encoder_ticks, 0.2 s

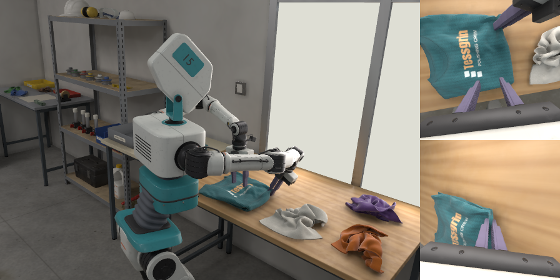R joints 85 14 -101 48 -59 71 12, 579 -41 23, -12 43 -90, 23 -87 -44, 8. L joints 111 10 -109 100 -72 69 100, 394 -26 109, 2 -7 -100, 27 -96 7, 56. Torso joints 322. Base. Camera -568 -1331 852, 49 81 -32, 86 -51 3
3015,2209,902,2593,1374,2857,2179,8,3310,2163,813,3190,1228,2828,3181,56,322,0,0,2048

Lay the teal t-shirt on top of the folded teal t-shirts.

2997,2216,925,2571,1399,2867,2142,6,3288,2071,808,3118,1232,2843,3200,56,322,0,0,2048
